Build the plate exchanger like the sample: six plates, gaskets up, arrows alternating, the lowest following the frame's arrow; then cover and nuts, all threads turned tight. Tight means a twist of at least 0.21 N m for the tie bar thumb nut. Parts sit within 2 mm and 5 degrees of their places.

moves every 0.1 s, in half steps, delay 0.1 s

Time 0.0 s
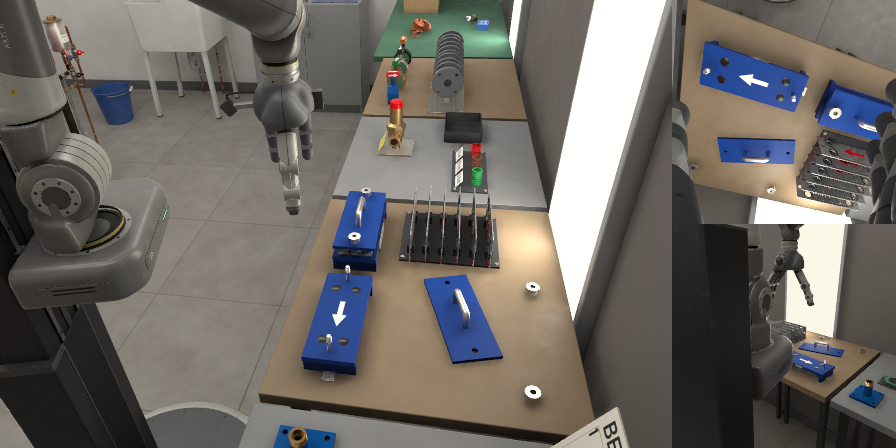C536 R473621454500600500492500600152t500408676i530590678m500590678r470590678e385510436

hold
B499500503
B495500509
B490500519
B485500529
B481499538
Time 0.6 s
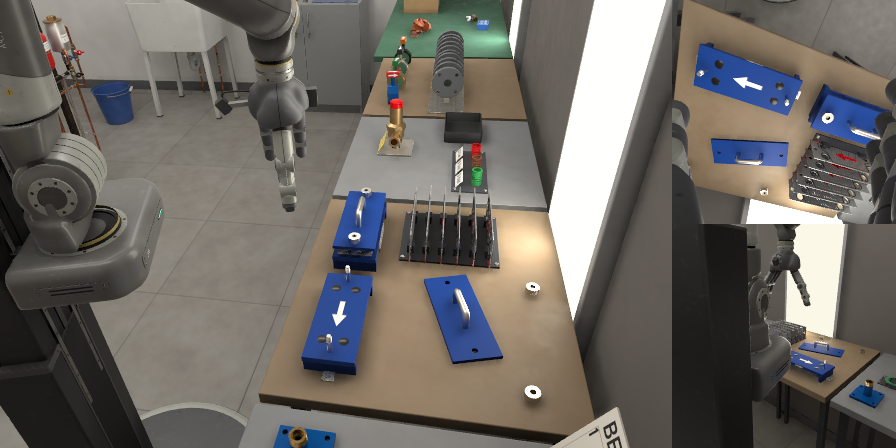C536 R469621458500600500488500599152t500408676i530590678m500590678r470590678e383510436

R498500502 B477499546
B473499553
B470498559
B467498566
B464498569
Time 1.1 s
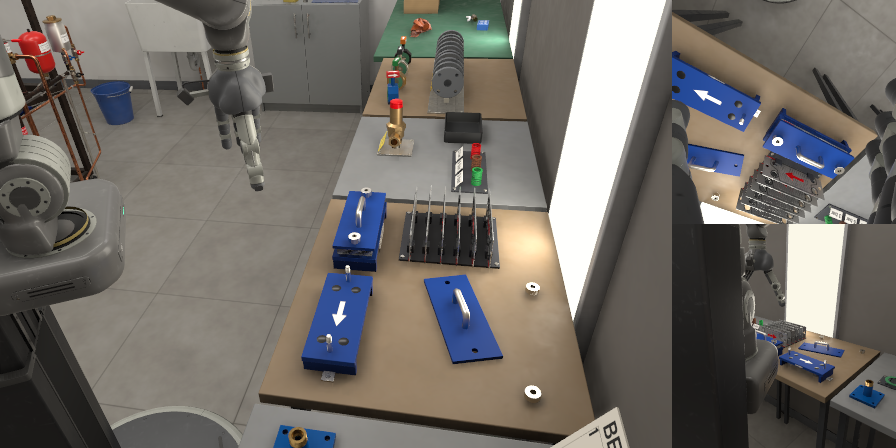C536 R447621476500600500468500595152t500408676i530590678m500590678r470590678e369510437

R500500500 B462497573
B460497577
B460497578
B460497578
B460497577
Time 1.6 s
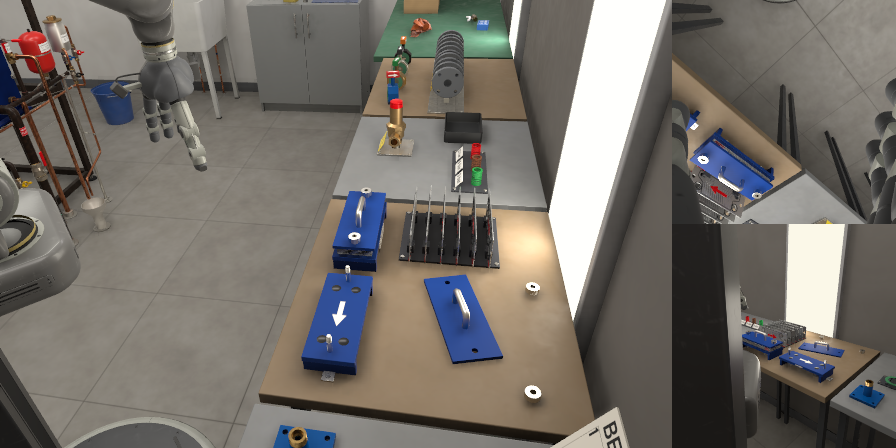C536 R410621492500600500442500581152t500408676i530590678m500590678r470590678e347510432

B461497575
B463497573
B465497568
B467498562
B471498556
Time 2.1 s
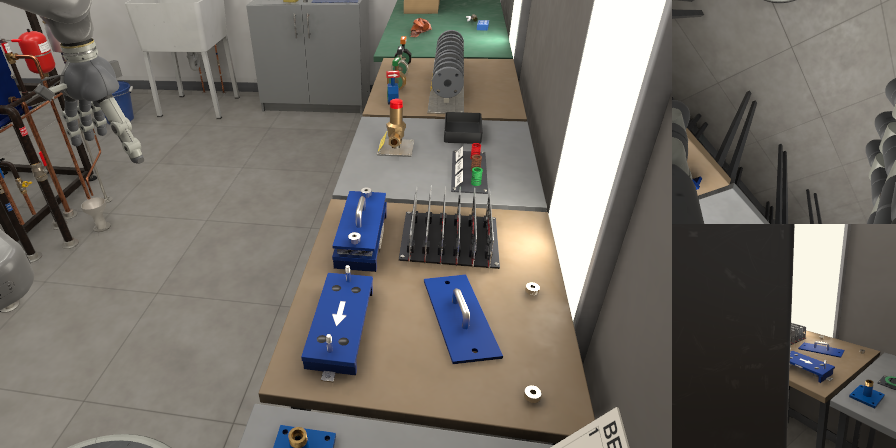C536 R372621497500600500421500561152t500408676i530590678m500590678r470590678e328510421

B474498550
R502500500 B478498543
B482499533
R504500500 B487499525
B492499517
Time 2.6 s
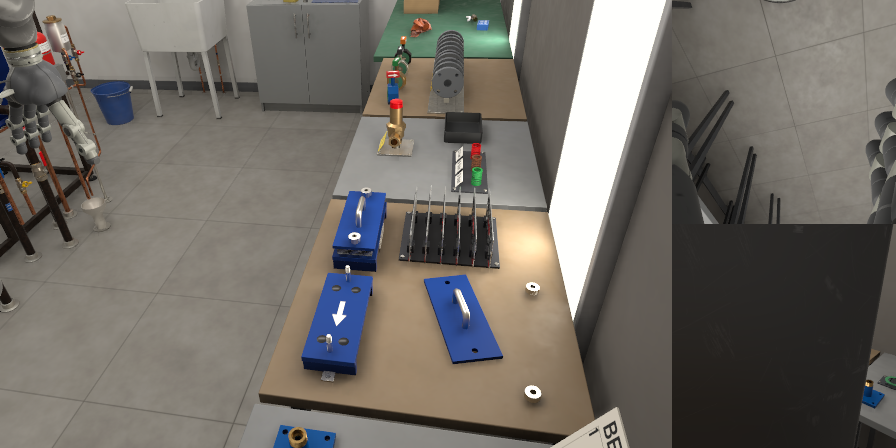C536 R349620494500600500412500547152t500408676i530590678m500590678r470590678e317510411

B497499509
R502500500 B503499503
B511499502
B520499503
B528499505
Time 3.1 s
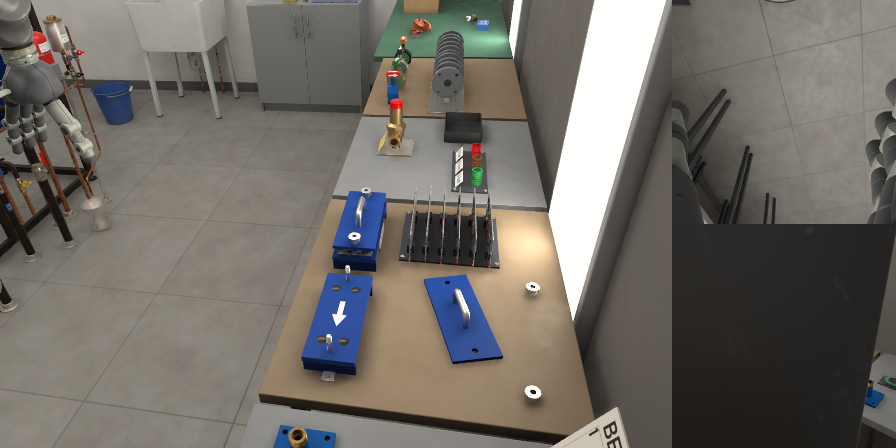C536 R349620496500600500411500546152t500408676i530590678m500590678r470590678e317510411

B536500506
B543500506
B550500505
B555500504
B560500504
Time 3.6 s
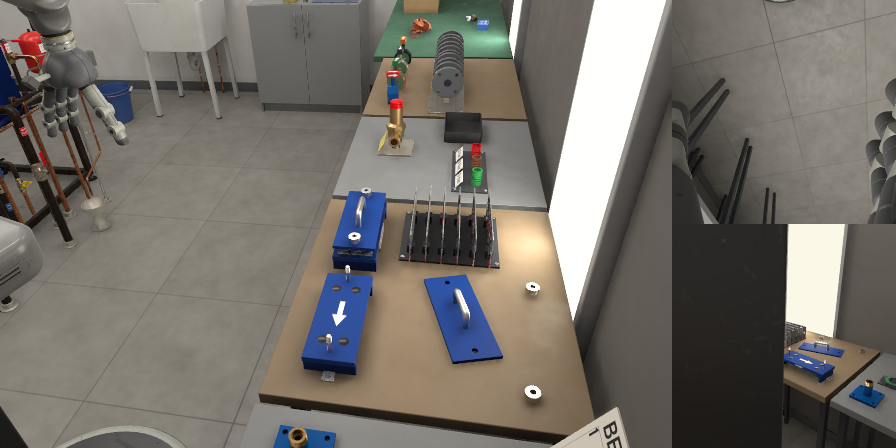C536 R360620517500600500411500546152t500408676i530590678m500590678r470590678e327510430

B564501504
B566501504
B568501502
B568501501
B567501501
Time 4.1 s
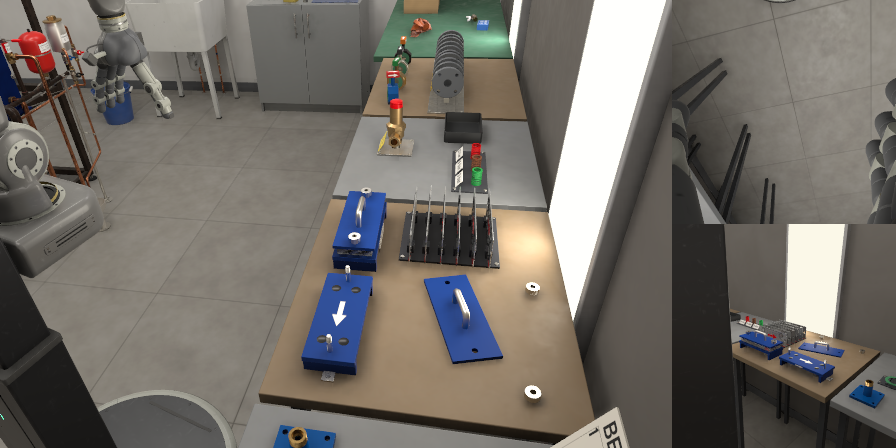C536 R376620549500600500411500545152t500408676i530590678m500590678r470590678e343510462

B564501500
B561501500
B557501499
B552501498
B545500498
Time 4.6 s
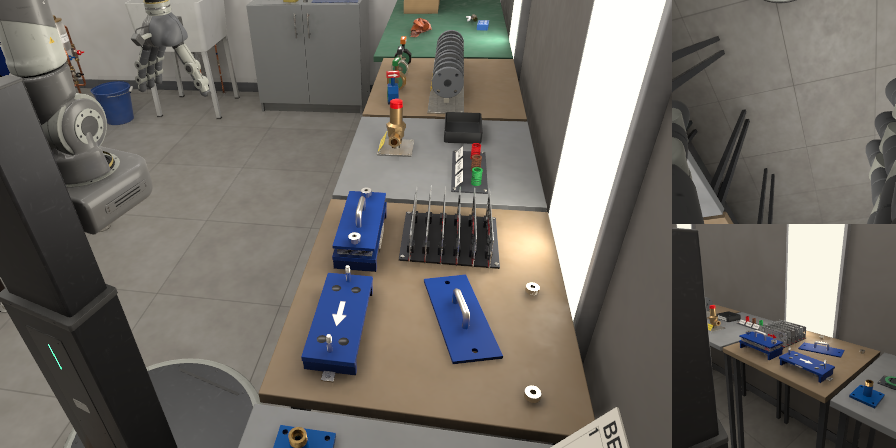C536 R391621580500600500411500545152t500408676i530590678m500590678r470590678e359510494

B538500498
B531500499
B523500500
B514500500
hold
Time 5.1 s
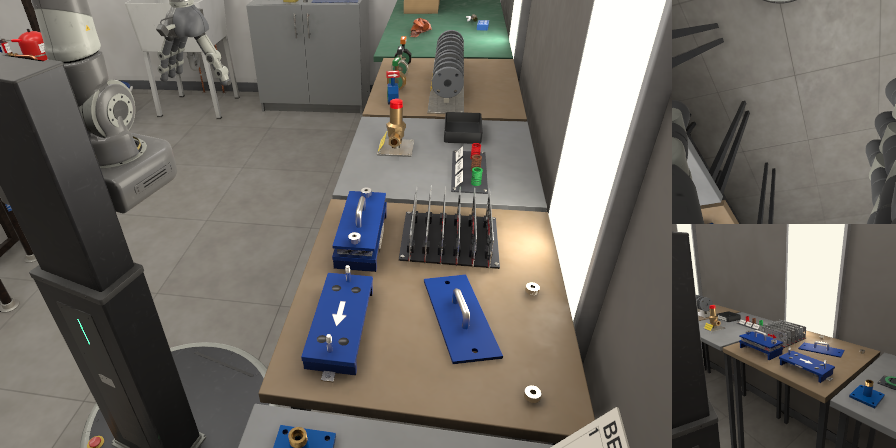C536 R399621596500600500411500545152t500408676i530590678m500590678r470590678e368510511

B500500494
B499500485
B500500474
B500500464
R502500500 B500500455
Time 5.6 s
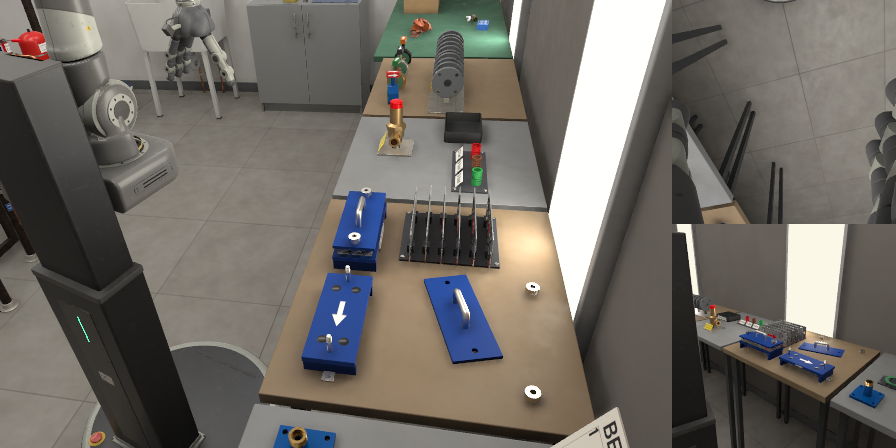C536 R407621594500600500414500552152t500408676i530590678m500590678r470590678e370510512

B500500447
B500500440
R502500500 B500500434
B500501429
R500500498 B500501426
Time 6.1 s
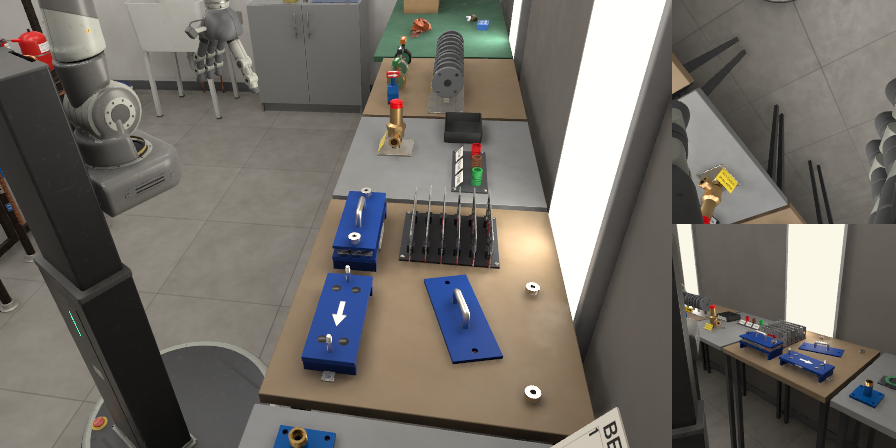C536 R426620582500600500427500568152t500408676i530590678m500590678r470590678e372510510

B500501424
B500501422
B500501423
B500501425
B500501429
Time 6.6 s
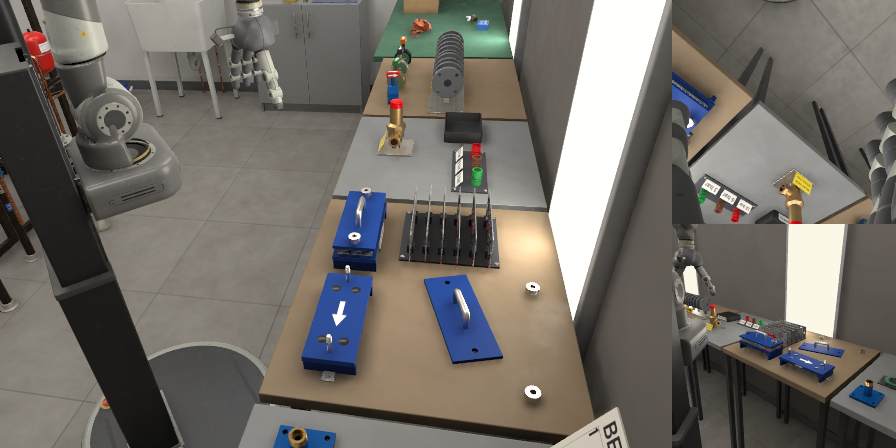C536 R448621559500600500451500587152t500408676i530590678m500590678r470590678e376510506

B500501433
B500501440
B500501447
B501501455
B501501464
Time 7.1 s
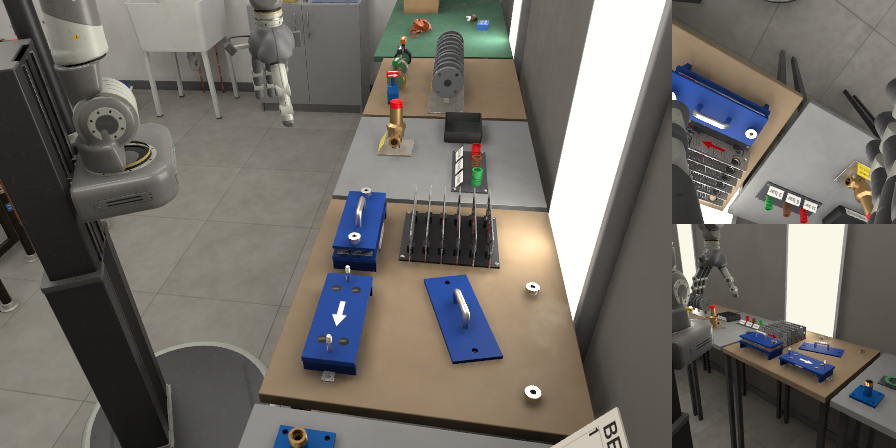C536 R460621537500600500472500596152t500408676i530590678m500590678r470590678e377510503

B500501473
R500500502 B500501483
hold
R500500502
hold
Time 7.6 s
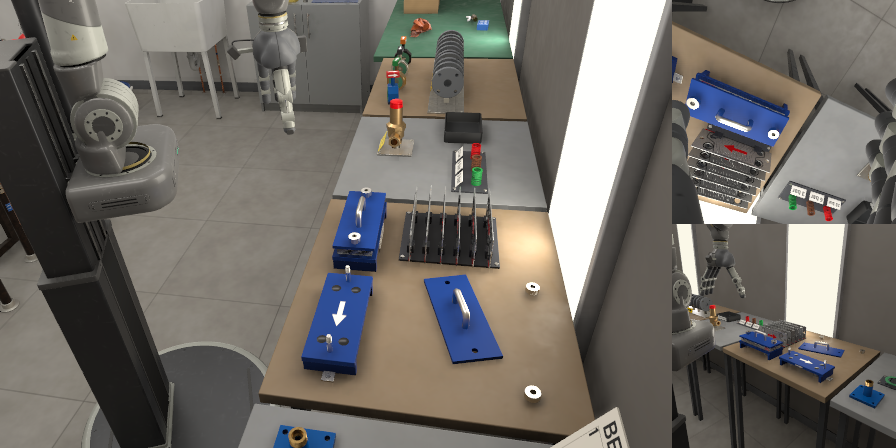C536 R463621530500600500479500598152t500408676i530590678m500590678r470590678e378510501

hold
hold
hold
R500504500 B500500500
R500518500e500518500
R500534500e500536500
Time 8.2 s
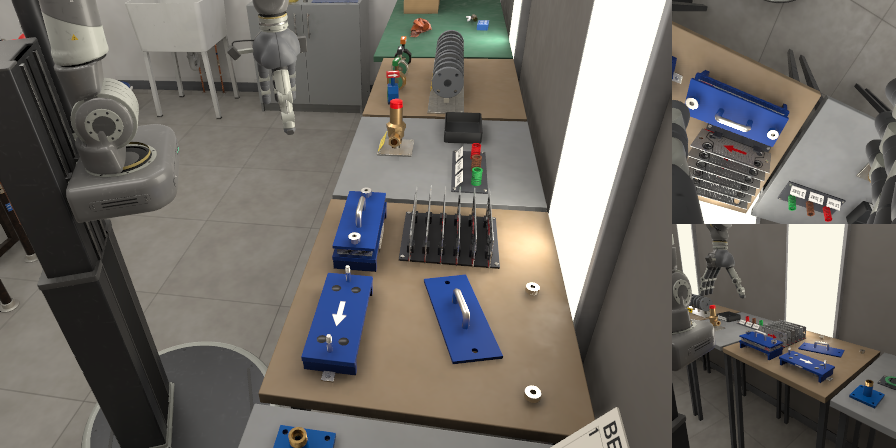C536 R463621530500600500479500598152t500408676i530590678m500590678r470590678e378510501

R500546500e500542500
R500550500e504540500
R500544500e502540500
R500538500e498540500
R500528500e494540499
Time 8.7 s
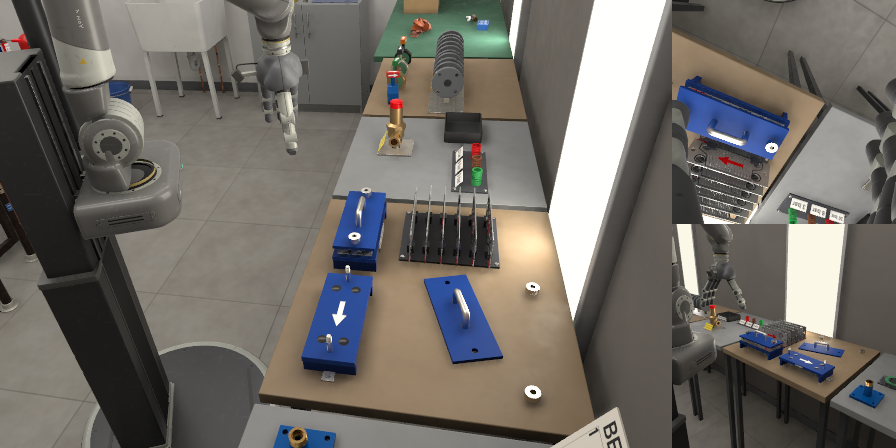C536 R463634530500600500479500598152t500408676i530590678m500590678r470590678e379520501

R500514500e494526499
hold
hold
hold
hold
R504502486500510500500t500503500i500497500m500497500r500497500
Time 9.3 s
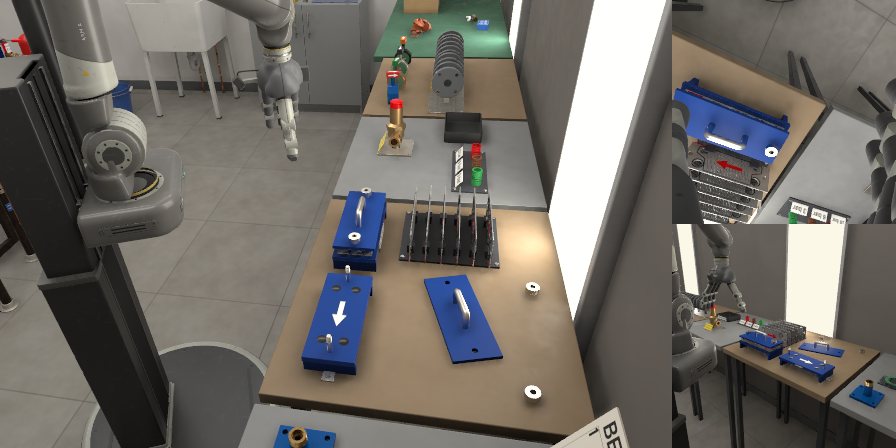C536 R463637530500600500479500598152t500408676i530590678m500590678r470590678e378526501

R512504471500522500500t500511500i500489500m500489500r500489500
R520508450500538498500t500511500i500489500m500489500r500489500
R529512429500554496500t500510499i500490499m500490499r500490499
R537514408500570496500t500508499i500490499m500490499r500490499
R543516392500580496500t500507500i500489500m500489500r500489500
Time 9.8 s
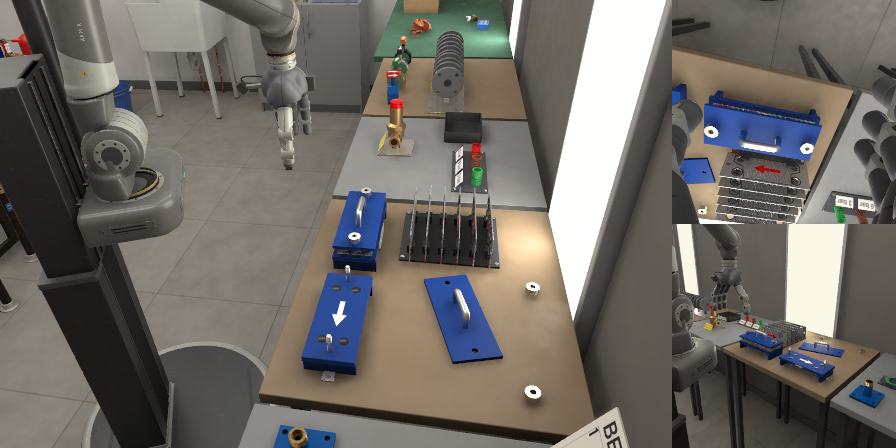C536 R468639517501600500515500599132t500421676i530576678m500576678r470576678e381526501

R546516387501584494500t500506500i500488500m500488500r500488500
R546516387501586494500t500507500i500488500m500488500r500488500
R546516387503588494500t500508499i500488500m500488500r500488500
R548518385503586494500t500508499i500488500m500488500r500488500
R546518387503584494500t500509499i500488500m500488500r500488500
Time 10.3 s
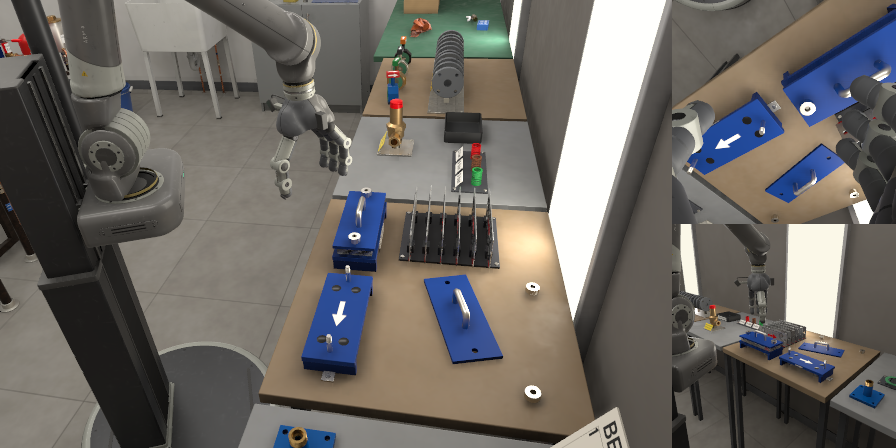C536 R480643489505600500578496562106t500430676i530559678m500559678r470559678e390527499

R545516391503584492500t500510500i500488500m500488500r500488500
R540514404503574492500t500511500i500488500m500488500r500488500
R534512420503560494500t500511500i500488500m500488500r500488500
R523508442502542496500t500511500i500488500m500488500r500488500
R514504467502526496500t500512500i500488500m500488500r500488500
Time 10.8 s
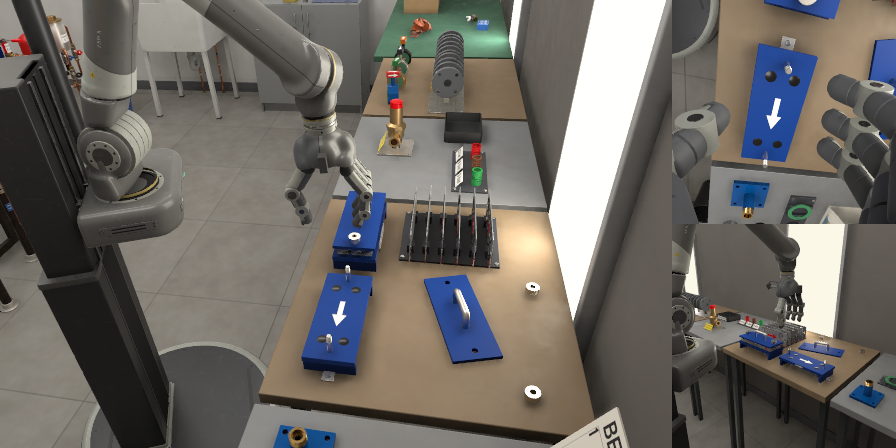C536 R491647461509600498599491493074t500444676i530541678m500541678r470541678e405530495

R506500485500512498500t500512500i500488500m500488500r500488500
Rt500512500i500488500m500488500r500488500
Rt500512500i500495500m500495500r500495500
Rt500512500i500495500m500495500r500495500
Rt500512500i500496500m500496500r500496500
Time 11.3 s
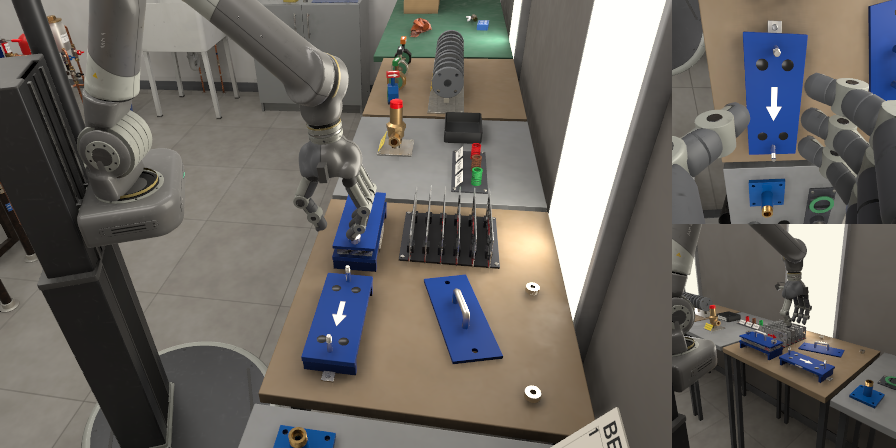C536 R493648456509600498598490481041t500460676i530524678m500524678r470524678e408531494

Rt500512500
Rt500502499
Rt500510497i500494498m500494498r500494498
R503502504500500498500t500505500i500497500m500497500r500497500
R510506515498500496500t500503501
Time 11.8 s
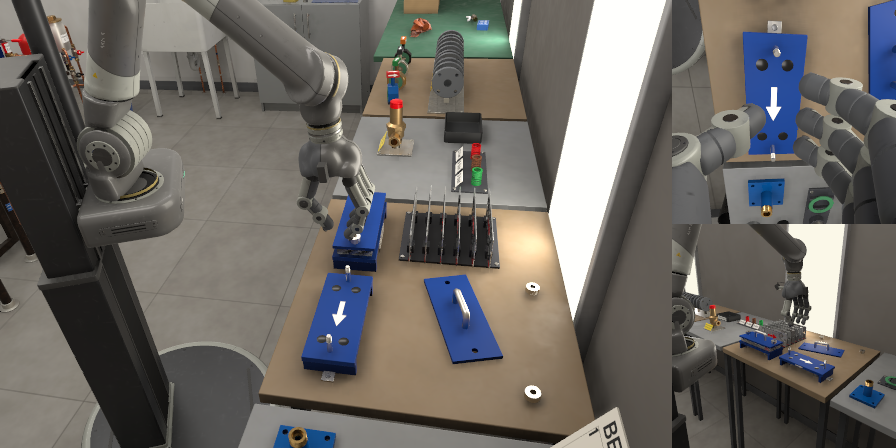C536 R493648456510600498598490481023t500473675i530519678m500519678r470519678e408531494

R522514533499500494500t500502502
R539524557497500490500t500503500
R553532577496500485500t500504498i500497499m500497499r500497499
R563538592496500481500t500502500i500499500m500499500r500499500
R570542601496500479500t500501500
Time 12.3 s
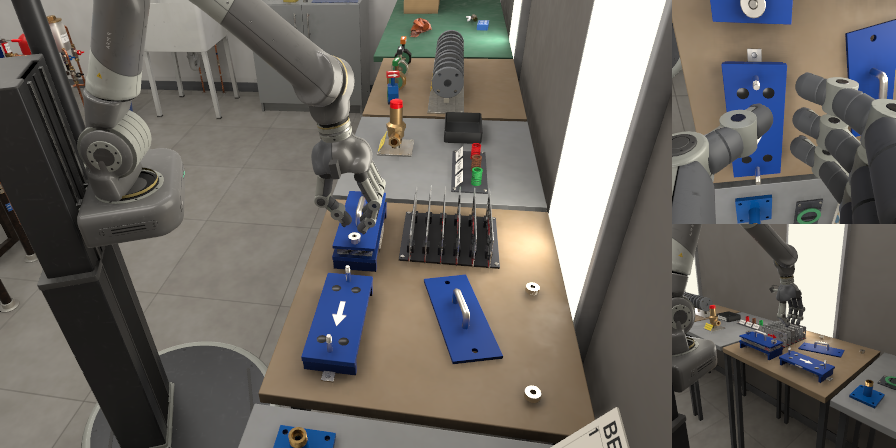C536 R502653468517598496597482481015t500479675i530517678m500517678r470517678e411532497

R574544604496500479500t500503500i500499500m500499500r500499500
R574544606497500477500t500501500i500501500m500501500r500501500
R574544606497500477500
R570540601497500477500t500499501
R564536590496500479500
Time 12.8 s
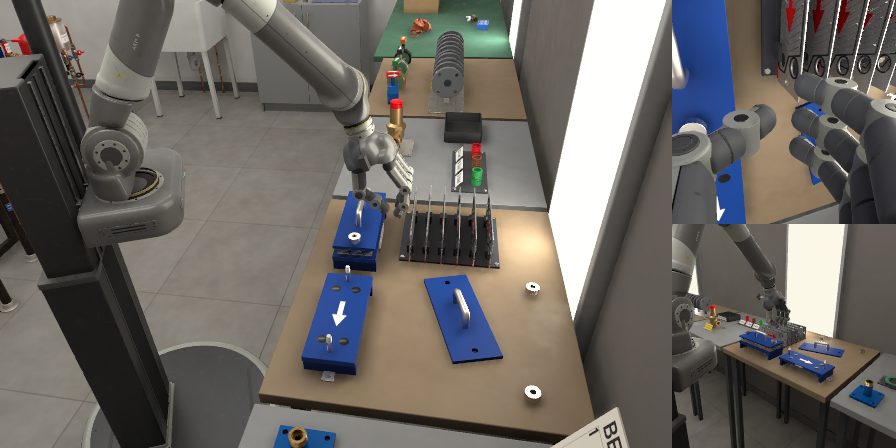C536 R524666499537593492591462482013t500481675i530517678m500517678r470517678e425539512

R549530574498500484500
R534520550497500490500
R521510527499500492500
R509504511
R502500500500498498500
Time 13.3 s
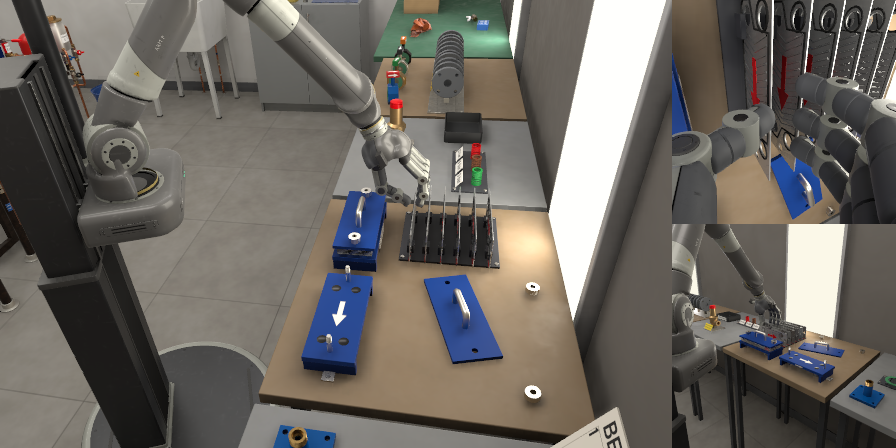C536 R535672514546588490586452483014t500480676i530517678m500517678r470517678e430545523

hold
hold
R498506500
R498514500
R500526498
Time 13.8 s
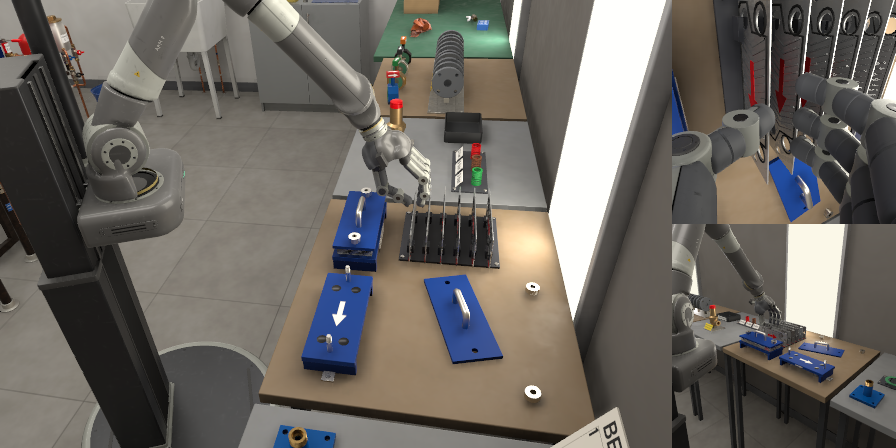C536 R535673514547588491586452483014t500480676i530517678m500517678r470517678e430545523

R500534498
R498536498
R500532500t500505500i500496500m500496500r500496500
R500524500i500495500m500495500r500495500
R500514500t500505500
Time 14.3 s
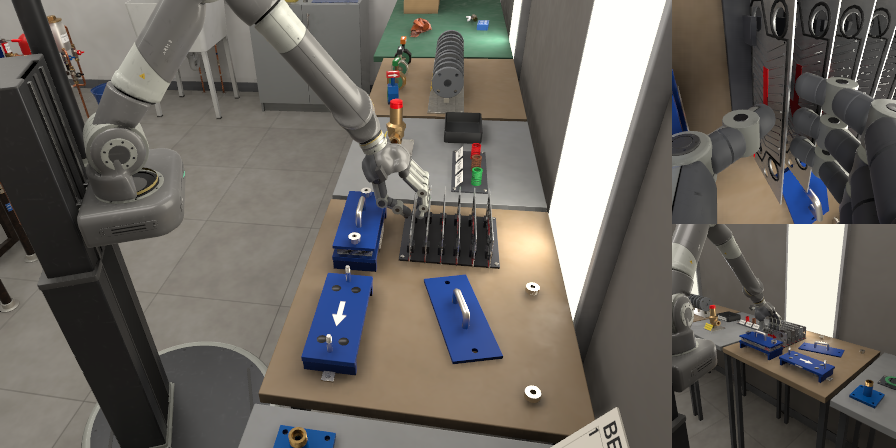C536 R535682514547588491586452483013t500481676i530517678m500517678r470517678e435549524

R498508500t500505500i500495500m500495500r500495500
Rt500505500i500495500m500495500r500495500
Rt500500499i500498500m500498500r500495500
Rt500503498i500499499m500499499r500499499
Rt500506497i500498498m500498498r500499498
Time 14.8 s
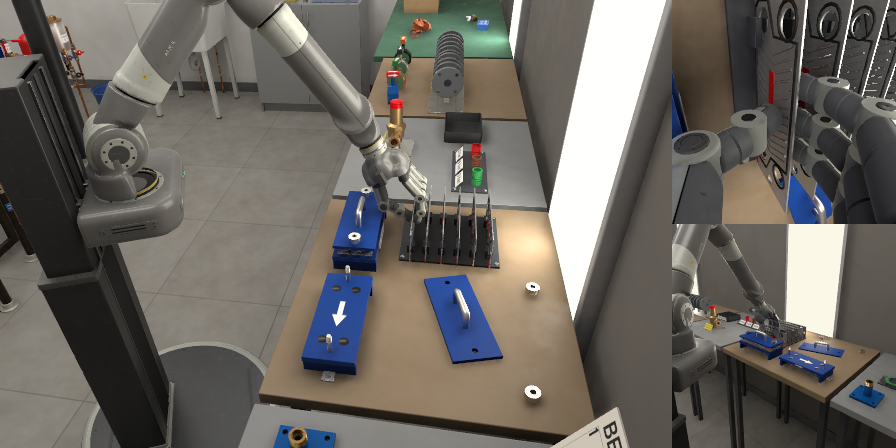C536 R535683514547588491586452483003t500486677i530512679m500512679r470511679e436550524

Rt500509496i500497498m500497498r500498498
R502498500t500508497
R502490500r500497499
R500478500
R500456500
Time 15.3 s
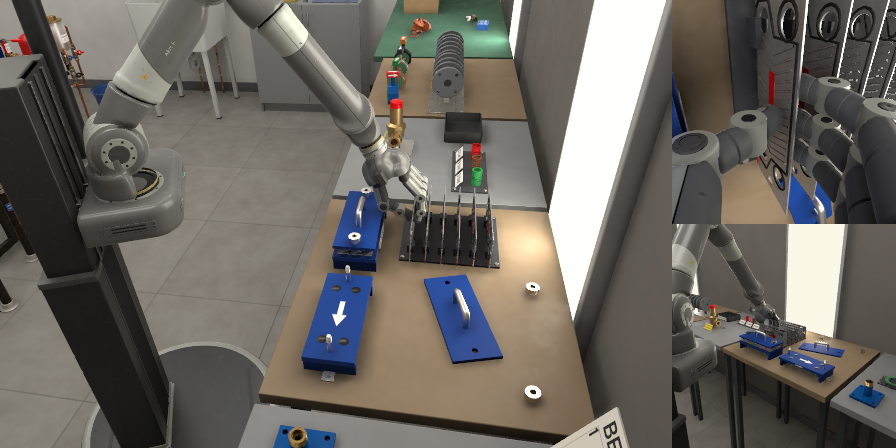C536 R535683514547588491586452483002t500487675i530512678m500511678r470511678e435549524

R498438498500500502500
R497422490502500504500
R490418479501502508500i500497499m500497499r500497499
R479430453502500516500r500496499
R470450432505500527500
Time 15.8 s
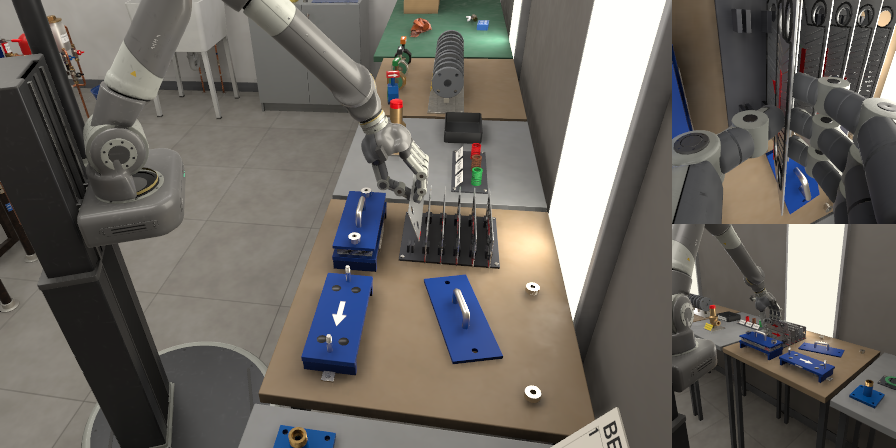C536 R534666512544589491587455483000t500488675i530511677m500511677r470511678e426542519

R459474404508500535500
R453494390509500541500
R448502383509500545500
R446504381509500545500
R446506381511500546500
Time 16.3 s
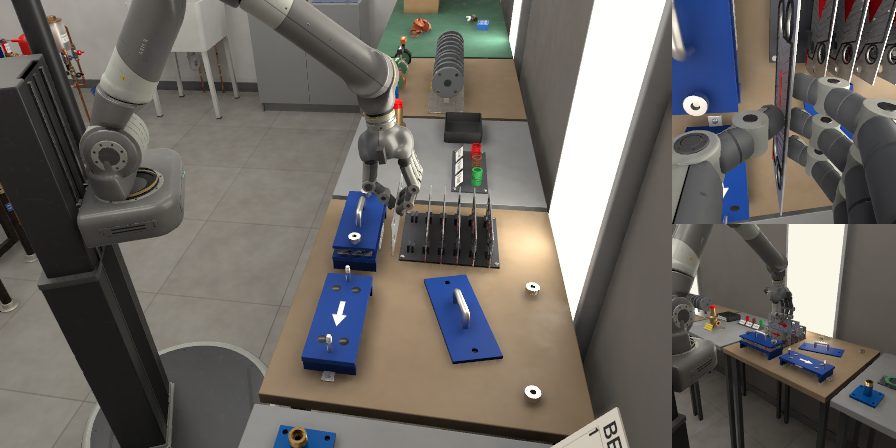C536 R521659486513599497597487481000t500488675i530511677m500511677r470511678e428541503

R446506379510500548500
R446508379508500547500
R448510381509500545500
R451516391507502541500
R457526408506500537500
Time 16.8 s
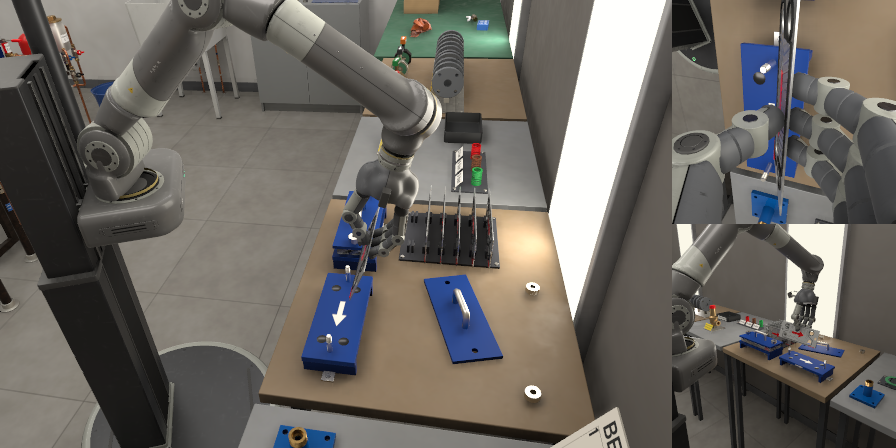C536 R506660453471596506594530482000t500488675i530511677m500511677r470511678e444554487

R470540434505500527500
R483550460502500516500
R494550479501500508500
R503546492
R506536499
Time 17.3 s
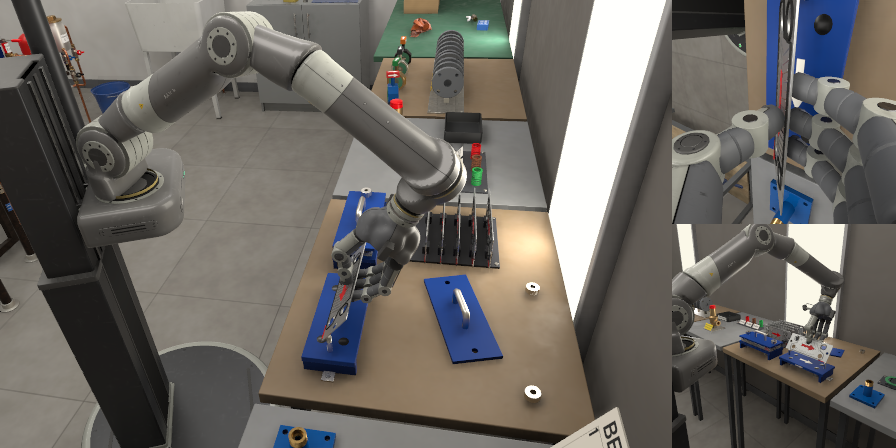C536 R498671437451587510585550483000t500488675i530511677m500511677r470511678e455570477

R506526499
R504518500t500505498r500495497
R502512500
R502508500
Rt500504500i500494498m500494498
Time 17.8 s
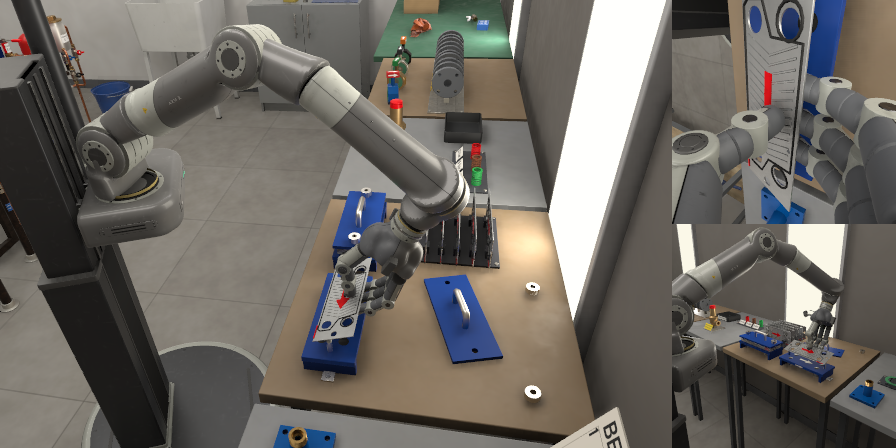C536 R500677437451587510585550483002t500488674i530513678m500513678r470513679e457574476

hold
hold
hold
R498506502
R494510501498498500500
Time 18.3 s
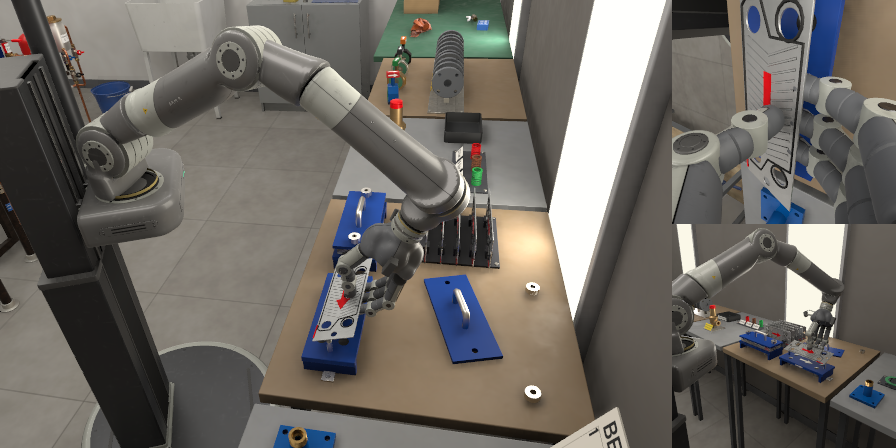C536 R500677437451586510585550483002t500488675i530513679m500513679r470513679e457575476

R492512501
R490512501500498498500
R490514501
R490516501
R492516503t500503500i500493497m500493497r500492497e501496510
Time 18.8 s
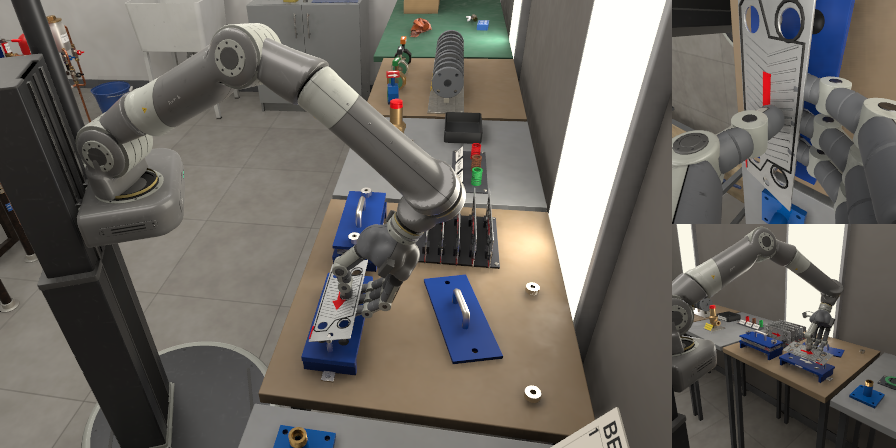C536 R498678437450586509585551484002t500488675i530514679m500513679r470513679e457574476

R494516501t500506498i500495498m500495498r500495498
hold
R498502502
hold
hold
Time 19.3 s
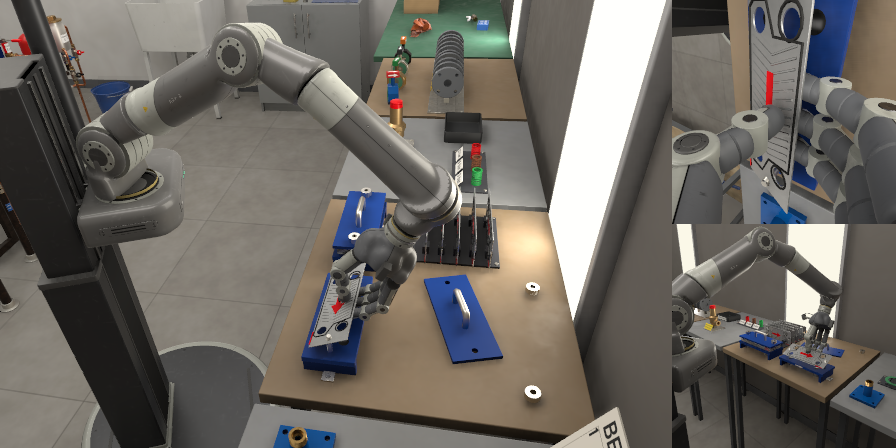C536 R497680437451586509585550484002t500488675i530513679m500513679r470512678e457574477

hold
R498506502
R498510502
R498516502
R498520502t500505499i500496499m500496499r500497499
R498522500498502496500t500501500i500498500m500499500r500499500
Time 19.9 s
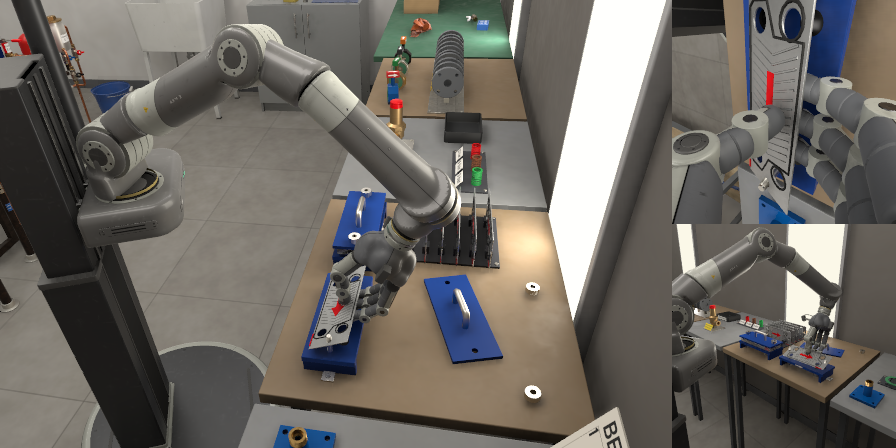C536 R497682437451587509585550484002t500488675i530514679m500513679r470513678e457574477

R496518502499502494500t500499500i500501500m500501500r500501500
R494510501499500492500t500497500i500502499m500502499r500502499
R494504501499500492500t500496500i500503499m500502499r500502499
R496498502497500490500t500495500i500503499m500503499r500503499
R498496500497500488500t500489501i500508499m500507499r500507499
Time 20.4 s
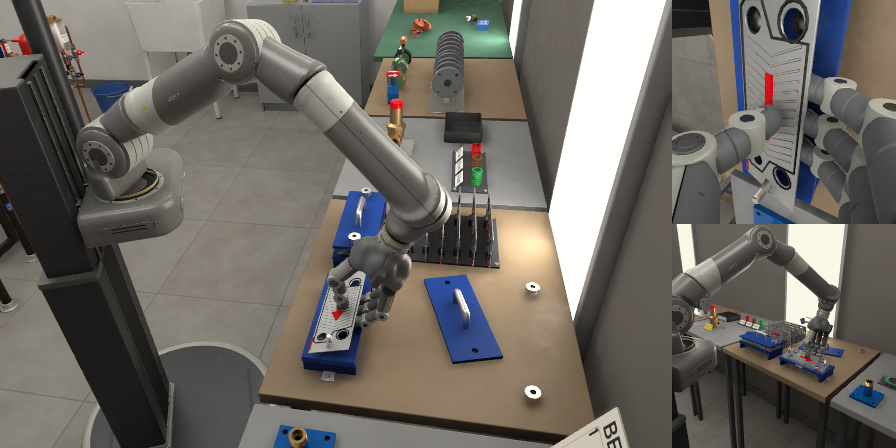C536 R496685437456589508588545483009t500486674i530517679m500517679r470517679e456572477

R504494500498500486500t500487501m500507499r500507499
R508496499498500486500t500492501i500504500m500504500r500504500
R510498497497500488500t500497501i500501500m500501500r500501500
R510500497497500490500i500499500m500499500r500499500
R510498497497500492500
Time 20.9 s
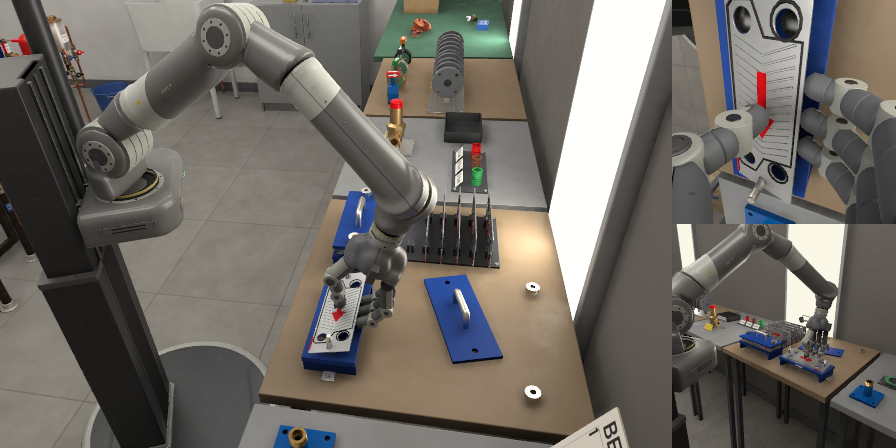C536 R498685437467594506592534482026t500475676i530524678m500524678r470524678e452566478

R506498499499500494500
hold
hold
hold
R500490500t500505500i500495500m500495500r500495500
R500478502
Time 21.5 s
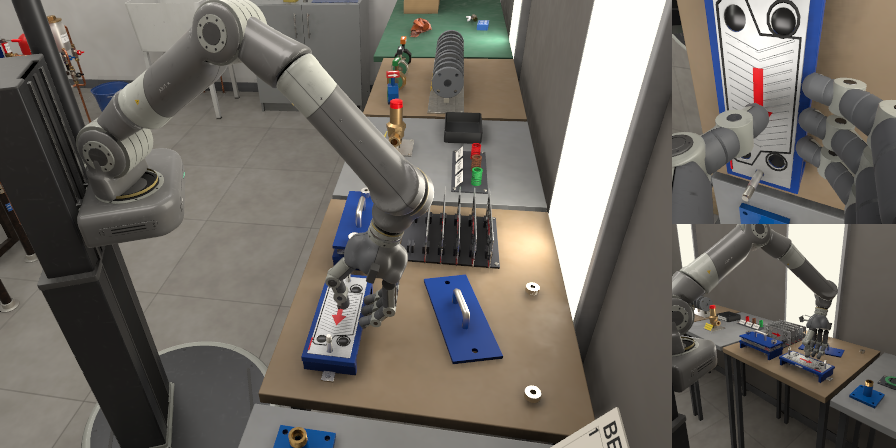C536 R499684437470595506594530482025t500475676i530523678m500523678r470523678e450564479

R505466511498500496500
R513458524499500492500t500504499r500499500
R526458548498500486500t500501500
R540468571496500479500i500499500m500499500r500499500
R551480595495500473500
